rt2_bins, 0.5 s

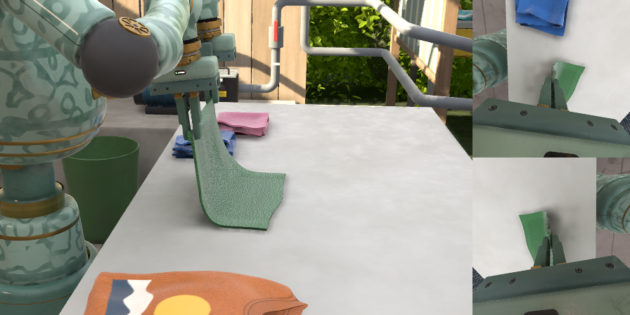R 329 -68 959, 12 0 -99, -99 1 -12, 7. L 333 150 966, 10 0 -99, 99 -1 10, 3. Base. Camera 507 -1081 1269, -10 94 -33, 99 10 0

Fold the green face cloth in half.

0 103 128 104 127 141 128 237 102 129 105 128 140 128 253 128 128 128
